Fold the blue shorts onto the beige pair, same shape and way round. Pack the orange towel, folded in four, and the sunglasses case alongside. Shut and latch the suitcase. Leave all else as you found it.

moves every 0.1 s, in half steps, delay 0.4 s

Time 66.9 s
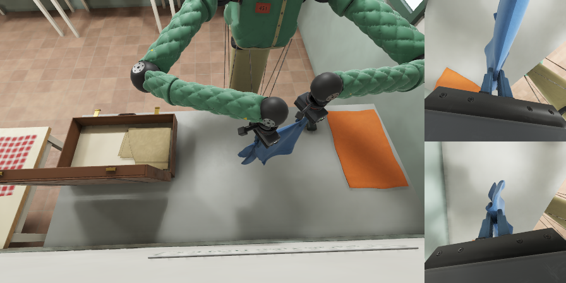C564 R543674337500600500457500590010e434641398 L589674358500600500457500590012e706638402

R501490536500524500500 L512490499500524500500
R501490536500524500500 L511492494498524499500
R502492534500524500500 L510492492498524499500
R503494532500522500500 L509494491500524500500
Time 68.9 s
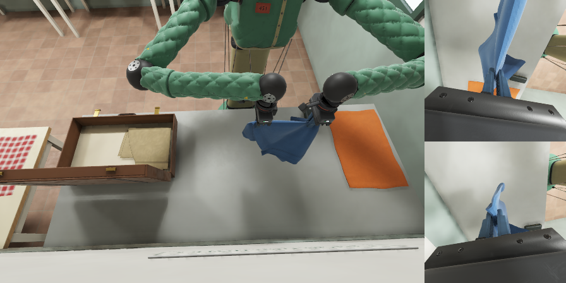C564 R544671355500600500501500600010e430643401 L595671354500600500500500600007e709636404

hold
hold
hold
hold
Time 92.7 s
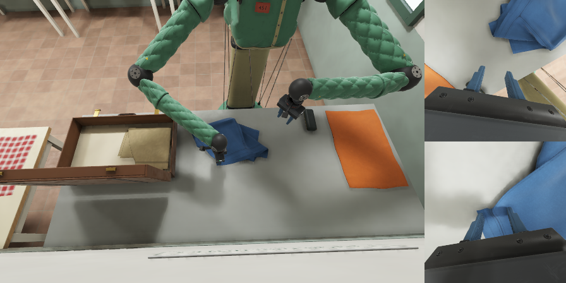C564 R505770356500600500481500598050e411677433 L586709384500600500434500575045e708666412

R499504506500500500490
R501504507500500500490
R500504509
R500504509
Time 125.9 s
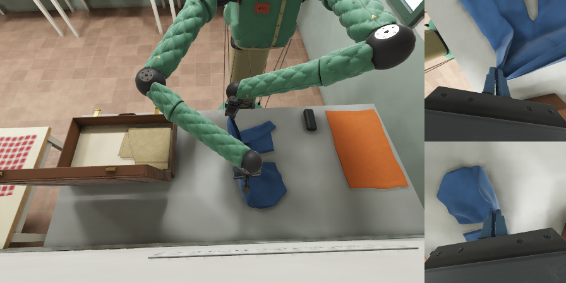C564 R530728315500600500400500490005e437648397 L522728397501600500450501413005e622599378

R455546497 L453546496499504502500
R453544496 L453546496499506502500e462572502
R451546497e503518503 L453546496e477596503
R452548495e501522507 L451546497e482608505
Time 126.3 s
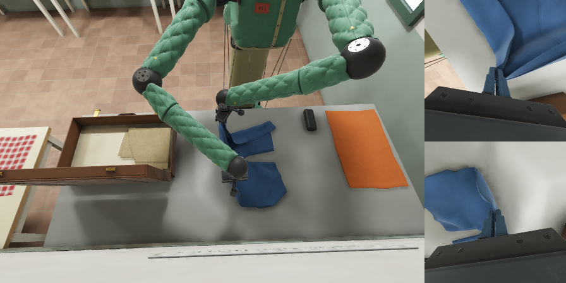C564 R518739314500600501401500490005e432652402 L511739396501600500447501415005e610609378

R454546495e504528506 L453548496e484612510
R453546496e504528506 L453548496e480610515
R451544497 L455546497e478606519
R452540498 L455542497e477600522
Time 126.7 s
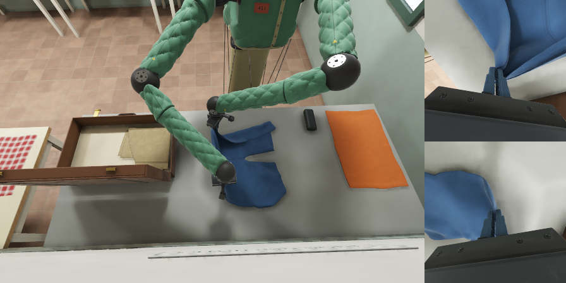C564 R507750312500600501400500490005e429655405 L500750395501600500445500416005e604625378

R457532498 L460536497e482598525
R469520497 L470524497e484572521
R478512499 L481514498
R493502501 L492504499
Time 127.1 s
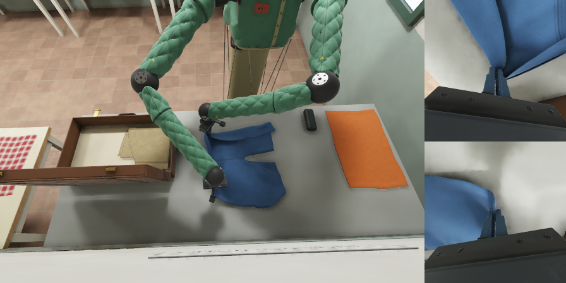C564 R496760311500600501400500490005e427659408 L489761394501600500445500416005e600646382

R500498500
hold
R502496501
hold
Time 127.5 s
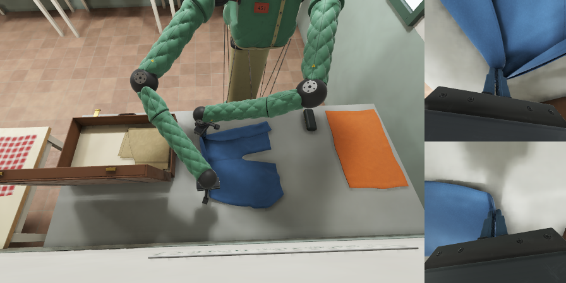C564 R491764311500600500401500490005e426660409 L484765393500600500445500416005e597654384

hold
R499496502501500489500 L498498504
R499496502501500478520 L497498503500502500520
R495496502502500472500 L494496504
R492494503502500472531 L493496506500500500531
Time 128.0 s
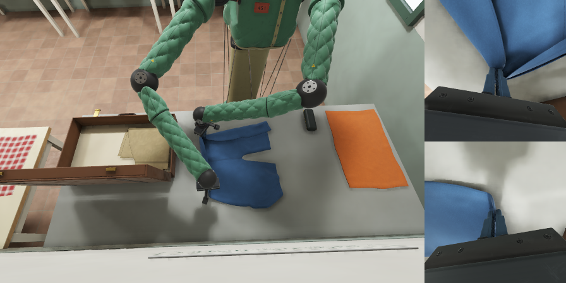C564 R491764311500600500400500490005e426660409 L484765393500600500445500416005e597654384

R488492501501500483500 L495494506
R486490502501500494506 L495488506500500500535
R484476501 L492476507
R481464502499500502500 L490464508
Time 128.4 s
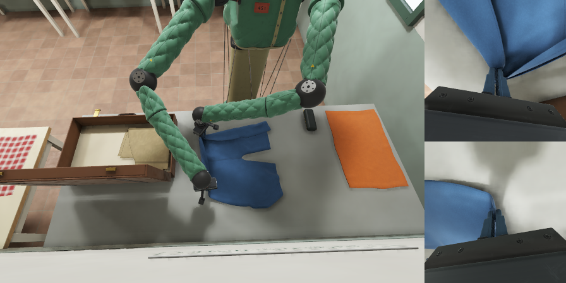C564 R490764311516599502402516490024e422664414 L482765393501600500445500416005e596655385

R481446502499500508500 L490448508
R484436501498500514500e500468487 L492436507e494472495
R493426501499500517500e505462480 L500426504e500462491
R505420502498500519500e507464479 L512420503500502500500e512460488
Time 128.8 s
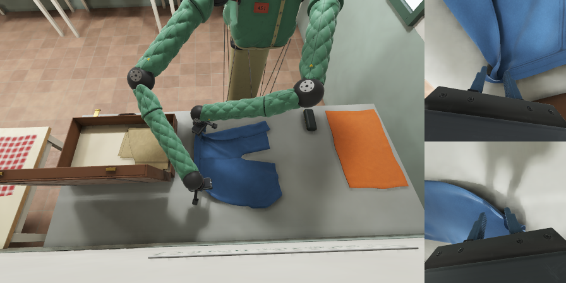C564 R486761311521598502403521490040e419662416 L480762395501600500445500416040e594653385

R513432515500500513500 L541428507500512500500e533462484
R513448525501500507500 L567440513500522500500e557464482
R510456531500500504500 L581444515502526501500e570462481
R509460533500500504500 L583446516502528501500
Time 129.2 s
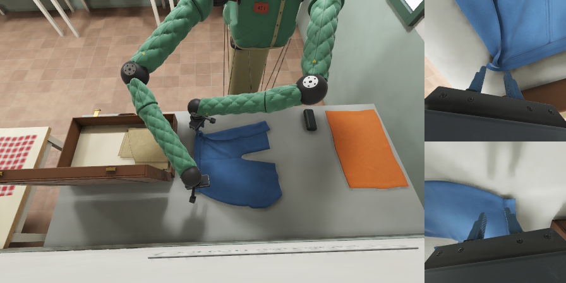C564 R483747311511599501401511490040e416652415 L479748396501600500445500417040e596643382

R510460531 L582452513500528500500
R511460529498500504500 L584458514501528498500
R511462529500500504500 L584464514501528498500e569466494
R515464529 L586468513501528498500
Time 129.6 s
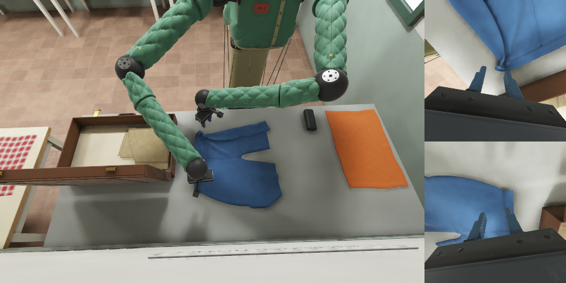C564 R486737316505600500401505490040e412648417 L493735398500600500432500426040e612633378

R515468529501500503500 L587476511501526498500
R514468528500500504500 L587486511500526500500
R516468527 L587492511500524500500e577484504
R516468527500502500500 L587496511503520499500e569484507
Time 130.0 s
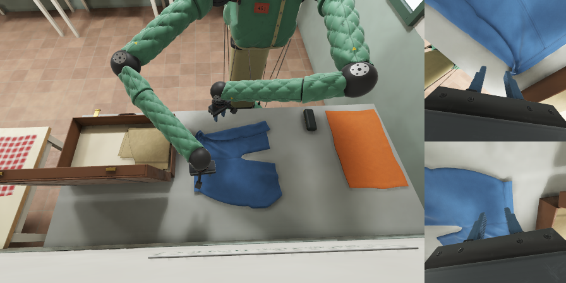C564 R488728322502600500400502490040e410644419 L511726400500600500418500443040e629624376

R516470527500504500500 L588498509501520498500
R516472527 L588498509500520500500
R519474526500502500500 L590500510500518500500e580490517
R519472526500504500500 L593500509501518498500e577488520
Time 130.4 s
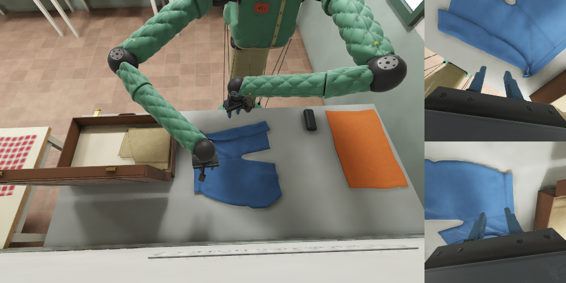C564 R491722327500600500400500491040e407642421 L531724402500600500409500459040e646619377

R521474527e506492492 L591500508501518498500e580488523
R520476524500502500500 L591502508500518500500e578490527
R521474523500504500500 L593502507500518500500e583488531
R522476525 L595504508500520500500e583490535
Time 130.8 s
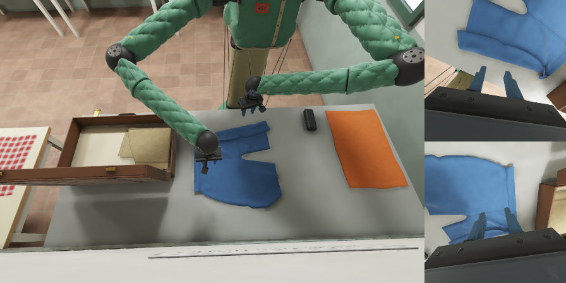C564 R495717333500600500400500493040e406640422 L550724404500600500404500473040e665616381

R523478526500502500500 L595504508501520498500e584492538
R521480523500504500500 L590506506501518498500e575492538
R514486513 L557504504500510500500e547494526
L523500504
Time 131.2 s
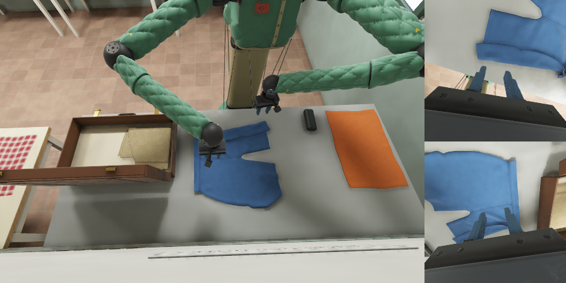C564 R499712338500600499400500495040e405638422 L570725405500600500401500487040e684612388

R501498503
hold
hold
hold
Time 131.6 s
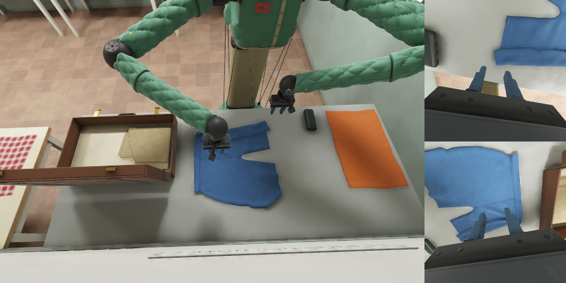C564 R502709341500600499400500497040e405637422 L586726406500600500400500498040e695611394

R505494502
R507494503
R505496502
hold
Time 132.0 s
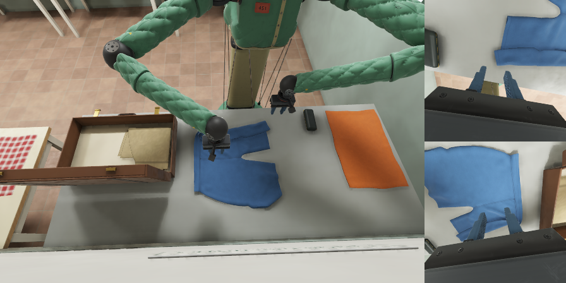C564 R502709341500600500400500497040e405637422 L585726405500600500400500498040e695611394

hold
hold
R504504511500498500500 L499504497500500500503
R506514520500498500506 L493512492500498500506
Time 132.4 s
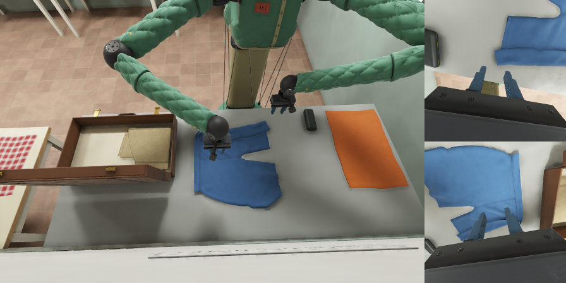C564 R503709341500600500400500497040e406637422 L585726406500600500400500497040e695611394

R509528533500498500500 L486520487500494500500
R514540542500496500511 L482528481500492500506
R514548546500494500500 L479534477500492500500
R514552550500494500506 L478538477498492499505
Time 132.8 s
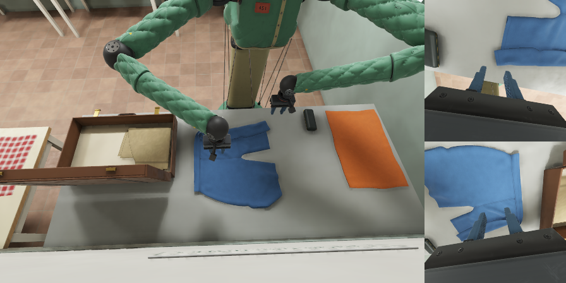C564 R503710342500600500400500496040e405638422 L585727405500600500400500497046e694612393

R515558553500494500500e504518500 L478540477498490499500e466532482
R517558550500494500505e507526499 L479540477499490502505e469530486
R516558547500496500500e509534500 L483540479499490502500
R516558547502496501504 L484542482500490500505
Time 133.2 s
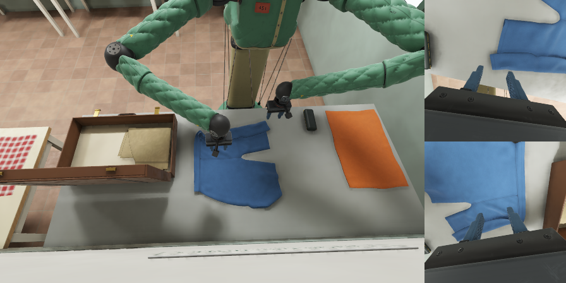C564 R505720351500600500400500493057e404643425 L580734400500600501400500491057e688618390

R514558542500494500500 L484540482498492499500
R516564542 L484544482497494501500
R517564545500498500500 L484542482499496502500
R518562543500500500503 L486542483500498500503e471532491
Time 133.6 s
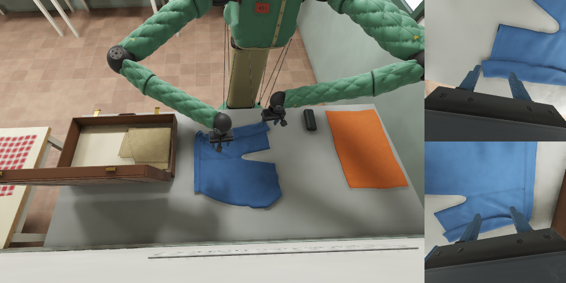C564 R508733361500600500401500489066e404648426 L575743395500600500401500484067e683625387

R515564540500500500500 L488544483e471530491
R512566532 L490544489e474536495
R507562523 L494544493e479536497
R504556515 L501542498e485534500
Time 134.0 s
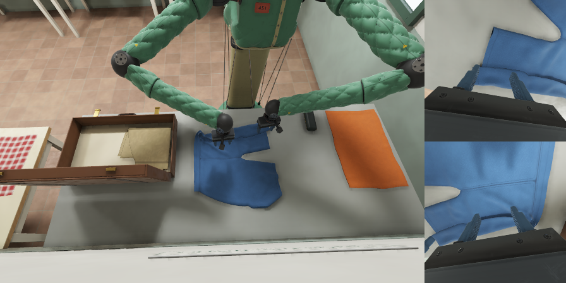C564 R511748370500600500401500487069e406656428 L571753390500600500402500480070e677632386

R503544508 L502534501
R503526503 L501522503
R501512503
L501500503
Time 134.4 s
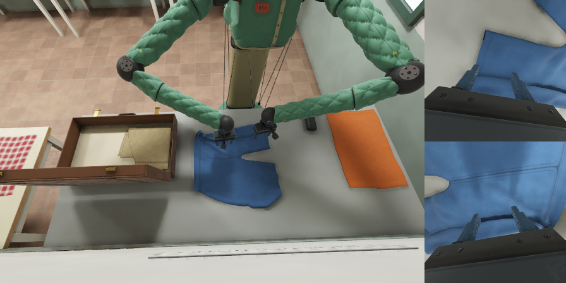C564 R513762376500600500401500487069e408663428 L569764387501600500402501480070e674639385

hold
hold
hold
hold
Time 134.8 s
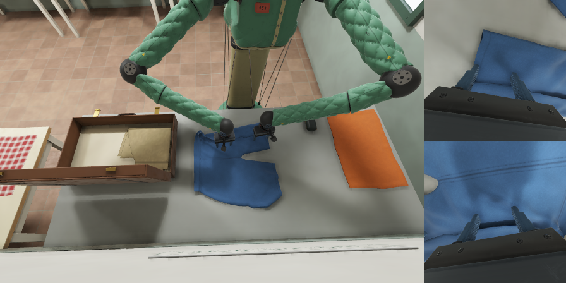C564 R513768377500600500401500487069e409665428 L569768387501600500402501480070e673642385

R500498500
hold
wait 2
R501498507 L502500510
R501500516 L501502518
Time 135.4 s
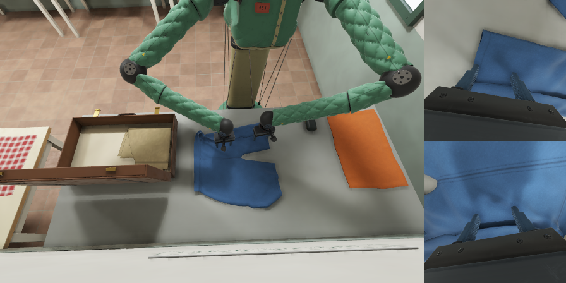C564 R513768377500600500401500487069e409665428 L569768387501600500402501480070e673642385

R498500528 L498502528499502502500
R497500536e496500505 L495502535
R499498541e495498506 L496500542e492510499
R498498543e493502510 L494498548e490510498
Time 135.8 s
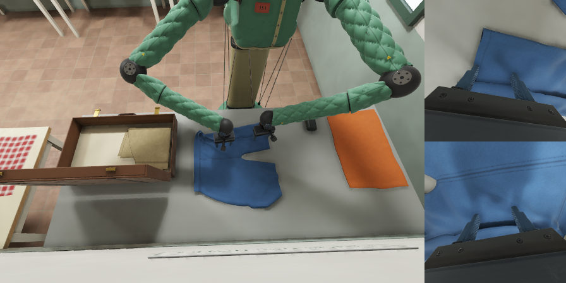C564 R513769378500600500401500487069e408665429 L569769389500600500402500480070e673642386

R494498548e492502514 L494498548e489514499
R493498545 L493498549e491518500
R495496544 L494498548e492512499
R494498548 L494498548e487514499
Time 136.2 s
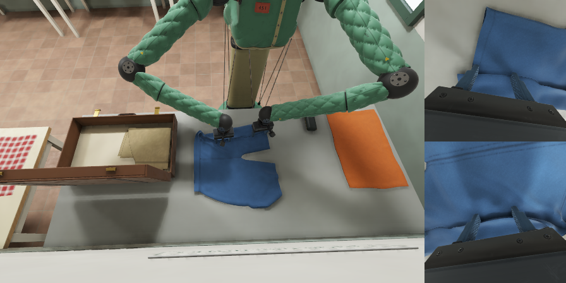C564 R512769386500600500401500487069e406664432 L568769397500600500402500480070e672644386

R492498547 L495498546e489514499
R494498548 L494498548e489516499
R495496548 L494498548e491518500
R494496548 L495496546e491516500
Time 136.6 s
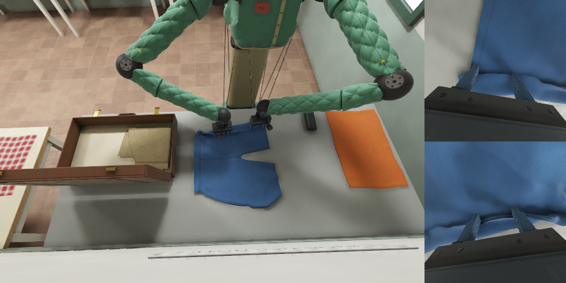C564 R510769396500600500401500487069e402664437 L566769408500600500402500480070e671647386

R493496549 L495494546e487512499
R494496548 L495494544e487512499
R494490548 L496490547e489512499
R496482542 L500484544e496508500
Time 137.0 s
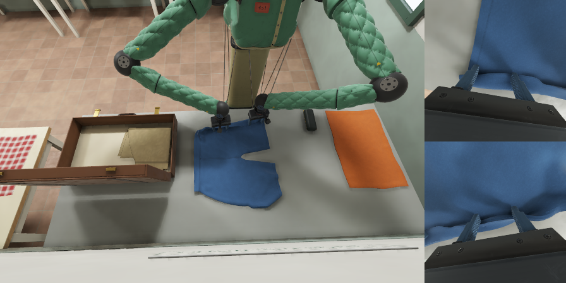C564 R508769406500600500401500487069e399664442 L565769418500600500402500481070e669651386

R498472532 L502474534e499494497
R498464519 L503466517e500482496
R499458508 L504458506e504474495
R500458500 L504456500e509470495
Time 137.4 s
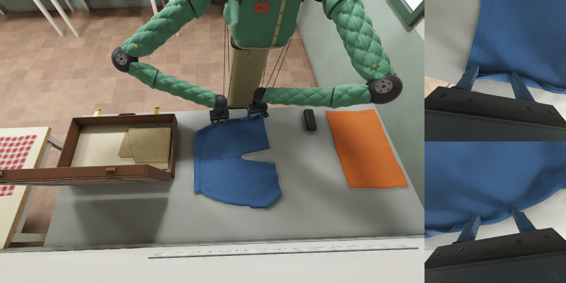C564 R507767416500600500401500487069e395663447 L563767427500600500402500480070e667654386

R500456496 L506456496e511468496
R501458494 L508458493e511466496
R501466494 L505466494e508474497
R502474496 L503474493e508478497
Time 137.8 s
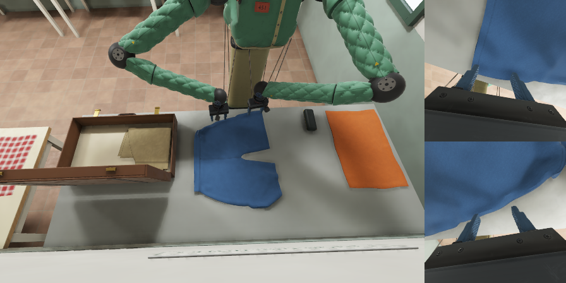C564 R506759418500600500401500487069e393659448 L564759429500600500402500481070e668649385

R502486501 L503488497e503488499
R502494501
hold
hold
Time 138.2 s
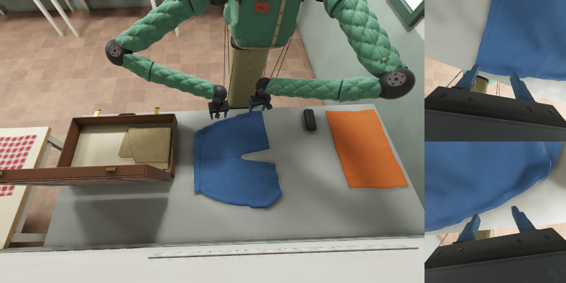C564 R506752417500600500401500487069e392656449 L565752427500600500402500480070e670643385

B500499500
B500494500
B500484500
B500474500
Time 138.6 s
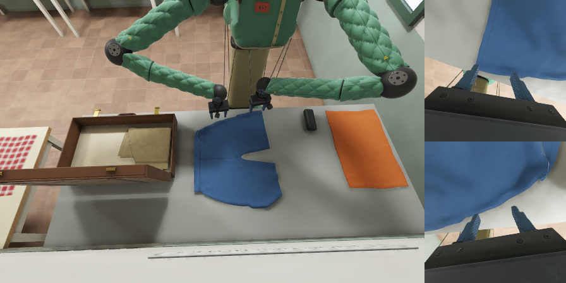C564 R506751416500600500401500487069e392656449 L565751427500600500402500480070e670643385

B500466500
B500460500
B500458500
B500459500
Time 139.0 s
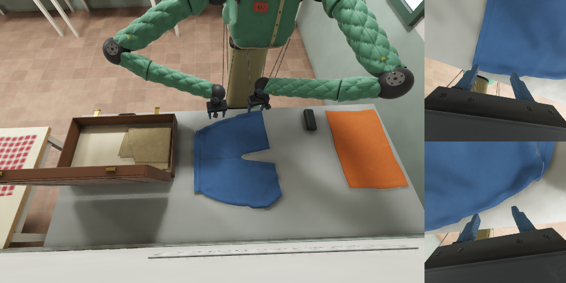C564 R500751416500600500401500487069e385655449 L559751427499600500402499481070e663643384

B500465500
B500473500
R508496501499500502500 B500484500
hold
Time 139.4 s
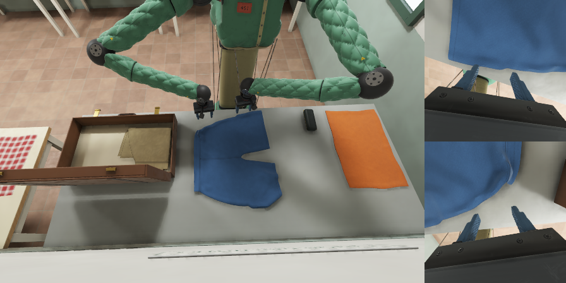C564 R481752416501600500401501487069e367655448 L540751427500600500402500480070e645643384

R505496502
hold
hold
hold
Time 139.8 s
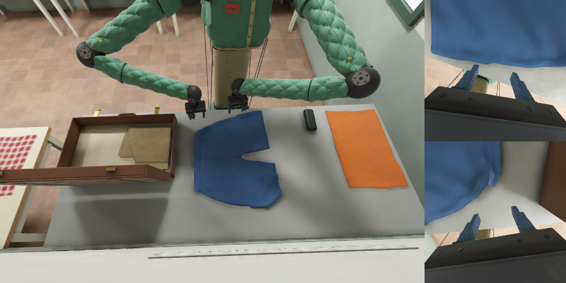C564 R474752416500600500401500487069e361656447 L533751426500600500402500480070e639642385

R497498501 L501494494500506500500
R503496499 L509492484500512500500
L518488475500518500500
R507496499500500500497 L522484466500524500497
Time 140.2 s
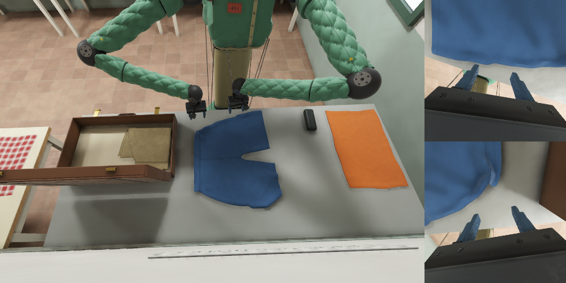C564 R474751416500600500401500487069e360656448 L533751426500600500402500480070e638643384

R506494496500502500500 L524480458500530500500e512444497
R502494495 L523480454500534500500e510442498
R500496496 L522480453500534500500e509444500
R502496496 L522480451500534500500
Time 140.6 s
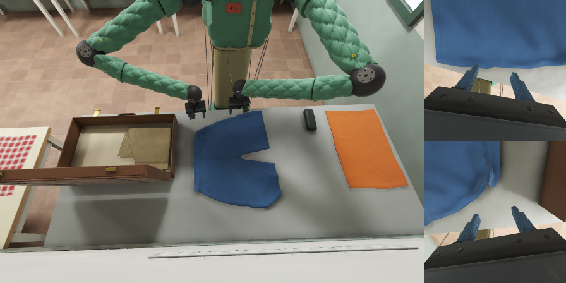C564 R474751415500600500401500487069e360656447 L536749421500600500400500494070e641636384

R504496495 L524480452500534500500e523466508
R504496495500502500497 L524482452500536500497e535490514
R504496495 L522482453500534500500e532492512
R503496497 L522484451498534499500e517480506
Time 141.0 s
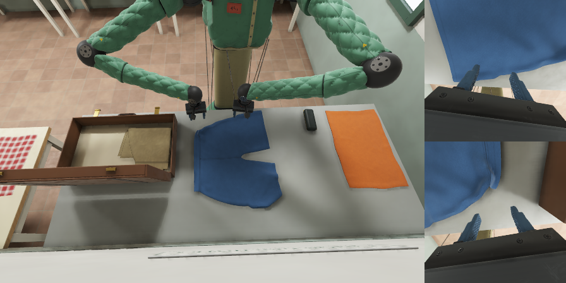C564 R475751414500600500401500488066e361655447 L540745410500600500402500520067e644623384

R503496497 L520484452498534499500
R502496496498502499500 L519486454500534500497e515484507
R502496496 L518486451500534500500e516490507
R503496497500502500497 L520488452500534500500
